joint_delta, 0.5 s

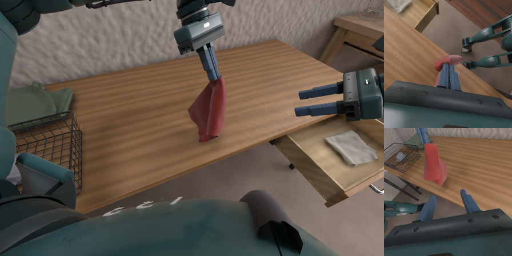R joints 85 58 -81 104 -56 52 -47, 485 -116 1033, 14 80 -58, 99 -17 1, 59. L joints 112 38 -104 87 -48 78 -67, 475 107 1067, -15 -45 -88, -93 37 -3, 2. Torso joints 369. Base. Head 20 49. Camera 103 27 1294, 62 23 -75, 35 -94 0

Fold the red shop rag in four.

L502457551380577517563498 B500500500 E499500
